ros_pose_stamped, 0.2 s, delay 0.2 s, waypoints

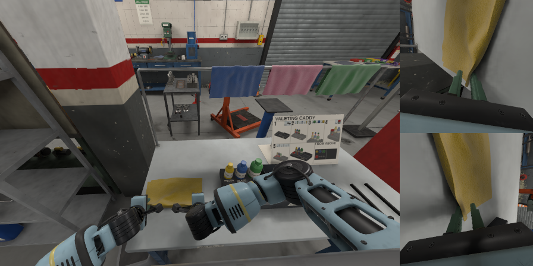R 389 -11 826, 64 0 -77, 77 1 64, 20. L 390 219 830, 65 3 -76, -76 0 -65, 20. Base. Camera 99 -5 1454, 79 -4 -62, -5 -100 0
right_pose: {position: {x: 0.3889, y: -0.0115, z: 0.8262}, orientation: {x: 0.659, y: 0.669, z: 0.240, w: 0.244}}
right_gripper: {position: 0.0197}
left_pose: {position: {x: 0.3898, y: 0.2188, z: 0.8299}, orientation: {x: -0.668, y: 0.659, z: -0.234, w: 0.256}}
left_gripper: {position: 0.0197}
base: {forward: 0.0000, left: 0.0000, turn_left: 0.000}

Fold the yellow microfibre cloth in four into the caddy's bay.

right_pose: {position: {x: 0.3813, y: -0.0121, z: 0.8299}, orientation: {x: 0.659, y: 0.669, z: 0.241, w: 0.244}}
left_pose: {position: {x: 0.3822, y: 0.2191, z: 0.8342}, orientation: {x: -0.667, y: 0.659, z: -0.235, w: 0.256}}
base: {forward: 0.0004, left: -0.0001, turn_left: 0.000}
